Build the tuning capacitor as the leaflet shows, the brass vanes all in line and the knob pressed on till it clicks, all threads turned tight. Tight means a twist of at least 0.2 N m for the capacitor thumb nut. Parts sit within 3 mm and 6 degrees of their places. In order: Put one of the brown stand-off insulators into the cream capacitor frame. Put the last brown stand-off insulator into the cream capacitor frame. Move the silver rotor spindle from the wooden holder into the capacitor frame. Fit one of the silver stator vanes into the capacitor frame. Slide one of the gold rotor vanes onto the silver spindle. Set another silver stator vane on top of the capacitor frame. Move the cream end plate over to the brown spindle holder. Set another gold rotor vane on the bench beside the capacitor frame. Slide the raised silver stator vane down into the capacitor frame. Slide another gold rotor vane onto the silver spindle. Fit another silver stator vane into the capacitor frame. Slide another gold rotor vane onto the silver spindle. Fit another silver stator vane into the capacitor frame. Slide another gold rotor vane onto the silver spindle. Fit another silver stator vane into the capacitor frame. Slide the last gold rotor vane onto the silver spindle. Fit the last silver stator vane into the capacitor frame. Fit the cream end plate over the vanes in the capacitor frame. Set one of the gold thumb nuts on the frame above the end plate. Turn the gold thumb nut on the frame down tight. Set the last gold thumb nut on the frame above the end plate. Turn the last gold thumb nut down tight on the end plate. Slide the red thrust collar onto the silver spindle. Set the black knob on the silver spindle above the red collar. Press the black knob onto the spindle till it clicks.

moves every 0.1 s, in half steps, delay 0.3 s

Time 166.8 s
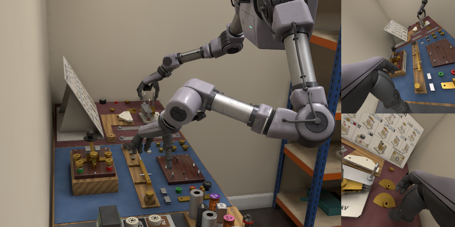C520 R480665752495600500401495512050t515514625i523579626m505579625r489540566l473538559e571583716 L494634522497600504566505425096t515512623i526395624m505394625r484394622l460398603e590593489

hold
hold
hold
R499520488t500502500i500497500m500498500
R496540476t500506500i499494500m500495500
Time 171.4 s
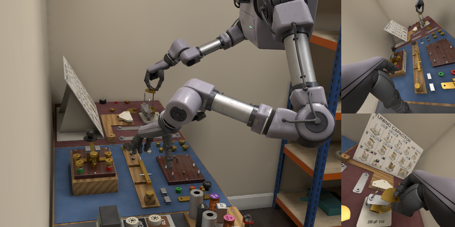C520 R486641719494600500401494514012t515531624i522559625m505558625r488543556l472540550e590567725 L494634522497600504566505425096t515512623i526395624m505394625r484394622l460398603e590593489

Rt501509497i500495498
Rm500497498
Rt501508498
R500502502t501512497i499493498m500495498l500500501
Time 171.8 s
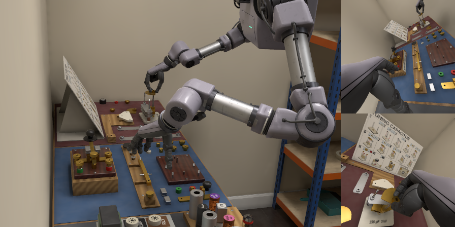C520 R486644719494600497401495516013t515531625i522560626m505559625r488543556l472540550e591570723 L494634522497600504566505425096t515512623i526395624m505394625r484394622l460398603e590593489

R500512502t501518495i499490497m500492497r500500501
R500524500t502519494
R500532498t502518494
R500532498t502515495i499492497m500493497l500500499
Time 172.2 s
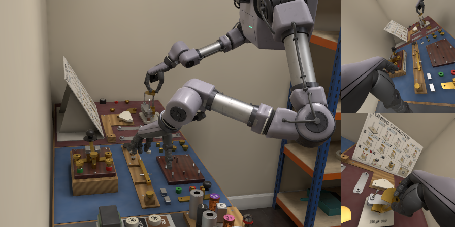C520 R486644720494600497402495516013t515531624i522560625m505559624r488543556l472540551e591571723 L494634522497600504566505425096t515512623i526395624m505394625r484394622l460398603e590593489

R500526500t501513496m500494497r500500499
R500518500t501511497i499493498m500495498
R498510500
hold
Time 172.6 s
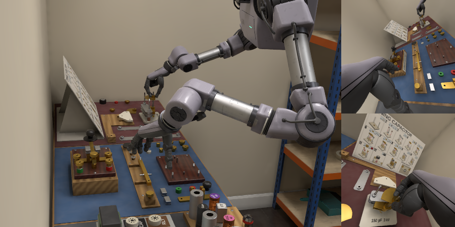C520 R486650720494600497401495516012t515532624i522560625m505559625r488543556l472540551e591578717 L494634522497600504566505425096t515512623i526395624m505394625r484394622l460398603e590593489

Rt501511498
Rt501510498m500496498
R500500500t501509498i500495498
R500512500t501507498m500497499l500500501
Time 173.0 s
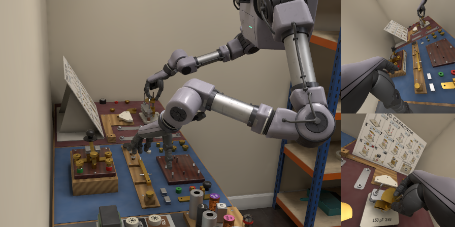C520 R486653720494600497401495516013t515531624i522560626m505559625r488543556l472540550e591581714 L494634522497600504566505425096t515512623i526395624m505394625r484394622l460398603e590593489

R500524500500498500500t501506498i500497499m500498499r500499502
R500528500500496500500t501505498m500499499r500499503l500499502
R500528500t501506498m500498499r500499503l500499502
R500522500t501509498i500494498m500496499
